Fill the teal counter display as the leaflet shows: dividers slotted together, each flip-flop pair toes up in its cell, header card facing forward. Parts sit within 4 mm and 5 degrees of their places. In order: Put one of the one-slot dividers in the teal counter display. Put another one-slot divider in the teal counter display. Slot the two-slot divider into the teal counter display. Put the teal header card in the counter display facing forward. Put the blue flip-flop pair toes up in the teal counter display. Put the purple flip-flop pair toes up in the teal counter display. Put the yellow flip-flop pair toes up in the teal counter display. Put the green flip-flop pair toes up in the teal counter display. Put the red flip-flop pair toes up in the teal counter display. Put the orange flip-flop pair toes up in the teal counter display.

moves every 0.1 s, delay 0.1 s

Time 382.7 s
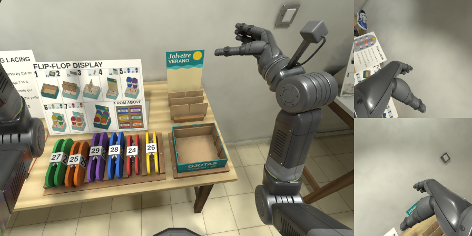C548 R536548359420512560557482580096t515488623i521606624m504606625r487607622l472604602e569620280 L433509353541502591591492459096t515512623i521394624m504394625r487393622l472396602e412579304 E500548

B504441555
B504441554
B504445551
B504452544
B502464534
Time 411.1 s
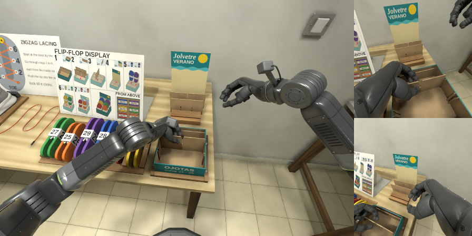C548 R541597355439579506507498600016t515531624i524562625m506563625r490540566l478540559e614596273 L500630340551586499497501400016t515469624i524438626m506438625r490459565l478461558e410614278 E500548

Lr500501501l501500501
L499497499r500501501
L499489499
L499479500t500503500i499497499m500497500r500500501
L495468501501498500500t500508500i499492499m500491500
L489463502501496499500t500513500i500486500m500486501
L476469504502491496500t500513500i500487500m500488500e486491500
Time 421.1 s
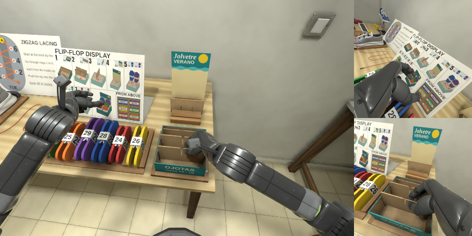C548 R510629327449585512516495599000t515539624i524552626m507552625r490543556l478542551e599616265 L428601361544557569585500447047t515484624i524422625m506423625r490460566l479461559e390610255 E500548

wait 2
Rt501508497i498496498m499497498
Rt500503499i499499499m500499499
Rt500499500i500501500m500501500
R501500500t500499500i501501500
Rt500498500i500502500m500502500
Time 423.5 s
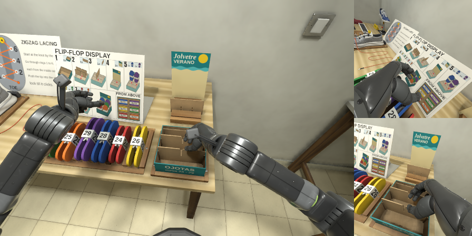C548 R510619330454588511515495599016t515532624i524563625m506562625r490540566l479539560e595613274 L428601361544557569585500447047t515484624i524422625m506423625r490460566l479461559e389610256 E500548

R500493532497500482500
R500497534498500481500e477480538
R500498534498501481500e477478535
R500498534498501482500e477478532
R500499534498501482500
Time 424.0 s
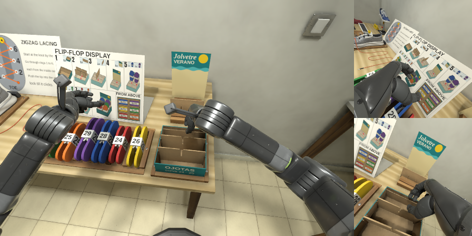C548 R511618346484598507515495599016t515532624i524563625m506562625r490540566l479539560e583604293 L428601361544557569585500447047t515484624i524422625m506423625r490460566l479461559e390610255 E500548

R500499534498500481500
R500498534498500481500
R500498534498500481500
R500499533498501482500
R500500533498500482500
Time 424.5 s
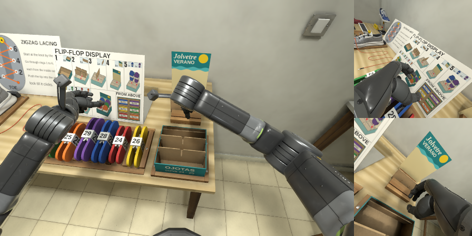C548 R512617364516599502514495599016t515532624i524563625m506562625r490540566l479539560e569592305 L428601361544557569585500447047t515484624i524422625m506423625r490460566l479461559e390610255 E500548

R500500533498500482500
R500500534499500482500
R500501536499500482500
R500504538499500484500e460474509
R501505535499500488500e464474506
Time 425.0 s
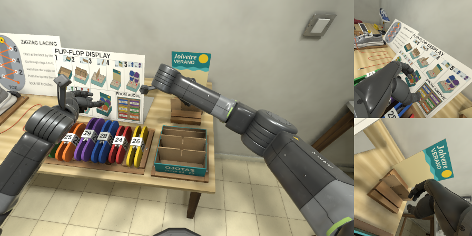C548 R512618381546589498512496599016t515532624i524563625m506562625r490540566l479539560e552581311 L428601360544557569585500447047t515484624i524422625m506423625r490460566l479461559e390610255 E500548

R502506527e475479504
R502505516e487487502
R502503508e495492501
Re498495501
hold
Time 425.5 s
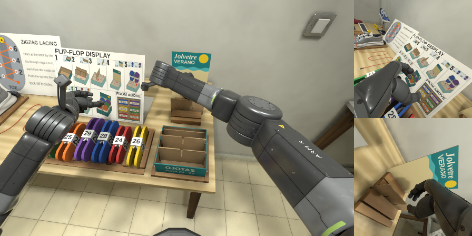C548 R513620390550586498512495599016t515532624i524563625m506562625r490540566l479539560e544574312 L428601360544557569585500447047t515484624i524422625m506423625r490460566l479461559e390610255 E500548

hold
hold
hold
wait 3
R501505498
R501512498e499500500
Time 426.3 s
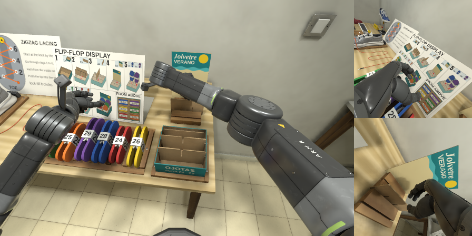C548 R513621390550587498512495599016t515532624i524563625m506562625r490540566l479539560e545574312 L428601360544557569585500447047t515484624i524422625m506423625r490460566l479461559e390610255 E500548

R501515498e499500499
R502513499t500502500i500497500m500498500
R501511499t500504500i500495500m500496500
R501511499i500495500m500496500
R501506499t500503500i499494500m500495500
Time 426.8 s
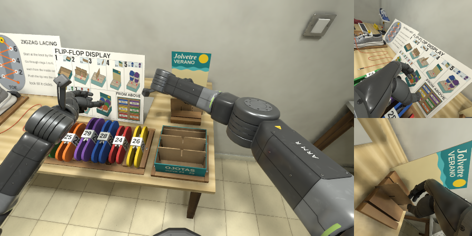C548 R513628390550587498512495599009t515535624i524558626m506559625r490540566l479539560e543575312 L428601360544557569585500447047t515484624i524422625m506423625r490460566l479461559e390610255 E500548

Rt500503500i499494500m500495500
Rt500503500i500494500m500495500
Rt500503500i500495499m500495500
Rt500501500i500498499m500498500
Rt500504499i499497499m500499499
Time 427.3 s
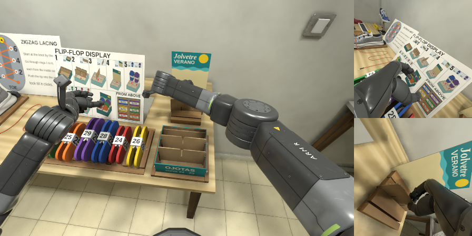C548 R513629390550587498512495599001t515537625i524552626m507553626r490540566l479539560e543576312 L428601360544557569585500447047t515484624i524422625m506423625r490460566l479461559e390610255 E500548

Rt501509497i499496499m499498498r500500497l500500498
R501494498t501512496i498494498m499496498
R501484498t501510496r500500497l501500497
R500472495501496500500t501511497i498493498m500495498r500500497
R500463488500491500500l501501498
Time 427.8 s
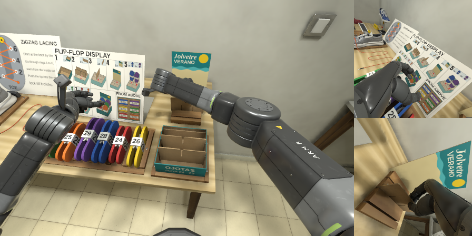C548 R513624389550587499510495599000t515538624i523552626m506552625r490540562l479539557e546574312 L428601360544557569585500447047t515484624i524422625m506423625r490460566l479461559e390610255 E500548

R500459481500485500500r500500497l500500498
R500458477500482500500t501511496l500500498
R499464475500480500500i499494497r500501497l500500498e538486502
R498472474499480500500
R498482472499480500500r500501497l500501498
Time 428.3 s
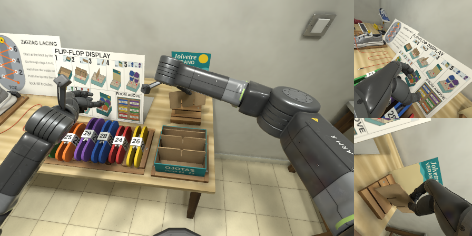C548 R512606379548586515480494598000t515538624i524551626m506552625r490541559l479540553e565568314 L428601360544557569585500447047t515484624i524422625m506423625r490460566l479461559e390610255 E500548

R498489472499480500500
R498494472499480500500
R499497472500480500500r500501499l500501499
R499499472500480500500
R499500472500480500500e527500492
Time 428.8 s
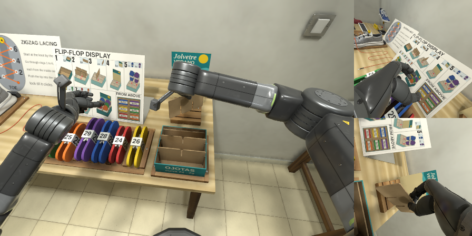C548 R510603366540586531448494585000t515538624i524551625m506552625r490542556l478542551e580569311 L428601360544557569585500447047t515484624i524422625m506423625r490460566l479461559e390610255 E500548

R498501473499480500500r499501499e524499492
R498501473499479500500e524498491
R498500472499479500500
R499500472500480500500
R499500473500480501500
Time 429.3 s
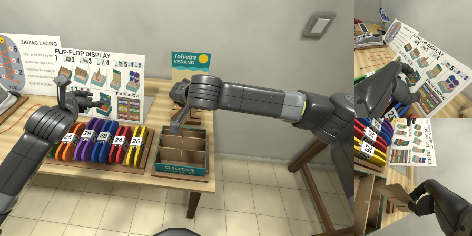C548 R508603354528586543421495562000t515538624i524551625m506552625r489543556l478542551e592568306 L428601361544557569585500447047t515484624i524422625m506423625r490460566l479461559e390610255 E500548

R499500472499480501500
R500500473499480500500
R499500473500480500500
R499500474500480500500
R499500475500481500500
